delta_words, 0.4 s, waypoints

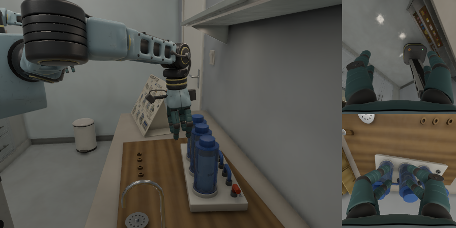R 26 257 610, 8 100 2, -20 0 98, 33, tips 18 -25 131, 19 24 131, -19 24 131, -19 -24 131. L -594 145 1217, 0 100 0, 84 0 -54, 112, tips 19 66 131, 19 -66 131, -19 -66 131, -19 66 131. Base. Camera 470, 0 32 95, 100 0 0

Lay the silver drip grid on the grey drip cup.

R left 73 down 83 near 102 tipnear 1 cw 3 tipleft 3 close 9t500505501i500495501m500496501r500504501 L right 0 tipaway 0 B500500500
